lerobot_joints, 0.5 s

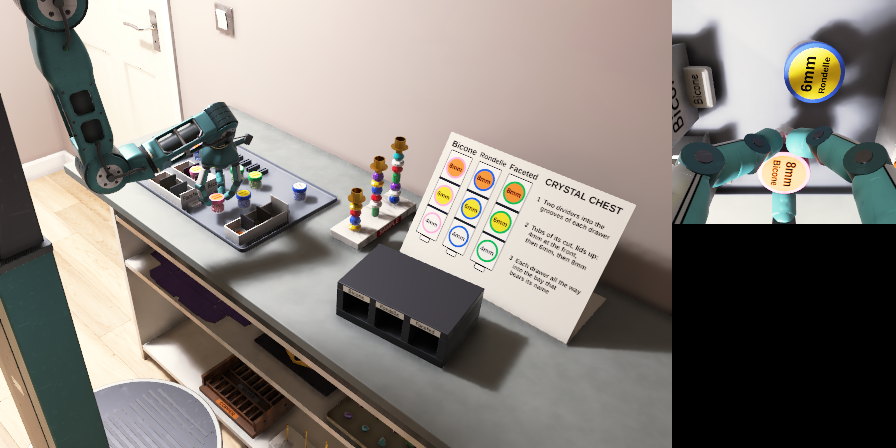R joints 13 -1 107 38 -92 114, 398 -4 906, 0 0 -100, -51 -86 0, 26, tips 0 -10 154, 9 5 153, -37 21 153. Torso joints 805. Base. Camera -388 -1073 1728, 62 54 -57, 68 -74 3
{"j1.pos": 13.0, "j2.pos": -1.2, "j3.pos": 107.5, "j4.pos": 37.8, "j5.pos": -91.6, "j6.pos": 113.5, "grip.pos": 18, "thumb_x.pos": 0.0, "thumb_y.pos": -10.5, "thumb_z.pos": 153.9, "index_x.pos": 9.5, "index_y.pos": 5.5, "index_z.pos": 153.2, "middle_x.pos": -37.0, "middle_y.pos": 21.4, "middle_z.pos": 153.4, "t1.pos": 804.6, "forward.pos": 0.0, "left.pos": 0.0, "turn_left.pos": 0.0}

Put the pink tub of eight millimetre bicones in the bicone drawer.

{"j1.pos": -3.1, "j2.pos": 3.6, "j3.pos": 113.2, "j4.pos": 32.3, "j5.pos": -91.7, "j6.pos": 131.8, "grip.pos": 7, "thumb_x.pos": 0.0, "thumb_y.pos": -8.5, "thumb_z.pos": 153.1, "index_x.pos": 7.5, "index_y.pos": 4.5, "index_z.pos": 152.2, "middle_x.pos": -27.5, "middle_y.pos": 15.7, "middle_z.pos": 151.2, "t1.pos": 804.7, "forward.pos": 0.0, "left.pos": 0.0, "turn_left.pos": 0.0}
